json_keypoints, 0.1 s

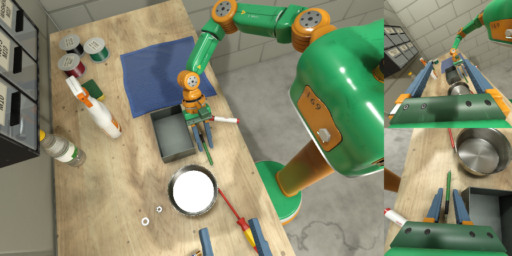R 353 -115 19, 0 61 -79, 100 1 1, 25. L 391 152 318, -8 -99 -7, -93 10 -34, 80. Camera 422 153 734, -6 -43 -90, -95 29 -8
{"right": {"points": [352.8, -188.2, 114.1, 330.6, -115.5, 18.6, 375.5, -115.0, 19.0]}, "left": {"points": [400.4, 271.0, 326.4, 343.8, 156.7, 301.0, 437.2, 146.6, 335.3]}}

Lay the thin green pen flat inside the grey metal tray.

{"right": {"points": [352.0, -187.1, 111.8, 329.9, -114.3, 16.2, 374.7, -113.9, 16.7]}, "left": {"points": [400.5, 270.9, 326.3, 343.9, 156.6, 300.9, 437.3, 146.5, 335.3]}}
